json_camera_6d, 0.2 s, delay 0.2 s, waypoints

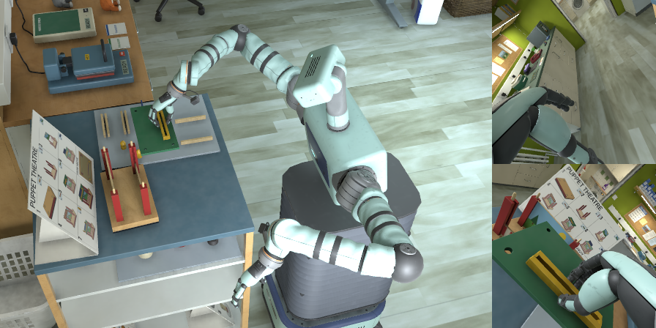R -276 -138 1930, -5 70 72, -95 19 -25, 17, tips 14 26 104, 18 55 106, 4 55 105. L 9 331 1511, -3 69 72, 76 -45 46, 81, tips 13 10 103, 18 -89 104, 3 -90 105. Base. Camera 1525, 3 -69 -72
{"right": {"position": [-0.276, -0.138, 1.930], "rotation": [0.306, 0.693, -0.652, -0.951, 0.189, -0.245], "gripper": 0.017, "thumb": [0.014, 0.026, 0.104], "index": [0.018, 0.055, 0.106], "middle": [0.004, 0.055, 0.105]}, "left": {"position": [0.009, 0.331, 1.511], "rotation": [-0.648, -0.562, 0.514, 0.761, -0.454, 0.463], "gripper": 0.081, "thumb": [0.013, 0.010, 0.103], "index": [0.018, -0.089, 0.104], "middle": [0.003, -0.090, 0.105]}, "base": [0.000, 0.000, 0.000]}

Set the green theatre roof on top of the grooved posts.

{"right": {"position": [-0.332, -0.084, 1.841], "rotation": [0.263, 0.703, -0.660, -0.964, 0.169, -0.204], "gripper": 0.002, "thumb": [0.015, 0.044, 0.098], "index": [0.018, 0.043, 0.101], "middle": [0.004, 0.048, 0.102]}, "left": {"position": [0.010, 0.331, 1.511], "rotation": [-0.644, -0.567, 0.513, 0.764, -0.454, 0.458], "gripper": 0.081, "thumb": [0.013, 0.010, 0.103], "index": [0.018, -0.089, 0.104], "middle": [0.003, -0.090, 0.105]}, "base": [0.000, 0.000, 0.000]}
